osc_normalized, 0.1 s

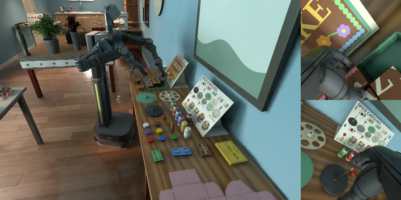R 393 -380 288, 0 0 -100, 100 0 0, 81, tips 13 -10 103, 18 89 104, 3 90 105, -11 90 102, -24 88 86. L 548 61 48, -24 -8 -97, -92 -31 25, 35, tips 13 -15 104, 20 -63 105, 6 -63 105, -8 -35 48, -18 -35 43. Base. Camera 671 -1563 806, -12 84 -53, 99 16 2

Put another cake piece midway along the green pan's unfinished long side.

[0.000, 0.000, 0.000, 0.000, 0.000, 0.000, -1.00, 0.000, 0.000, 0.000, 0.000, 0.000, 0.000, 0.000, 0.000, 0.000, 0.000, 0.000, 0.000, 0.000, 0.000, 0.000, 0.002, -0.001, -0.002, 0.001, 0.005, 0.000, 0.49, 0.002, 0.019, 0.003, -0.003, -0.008, 0.005, -0.003, -0.012, 0.005, 0.000, 0.000, 0.000, 0.000, 0.000, 0.000, 0.000, 0.000, 0.000]
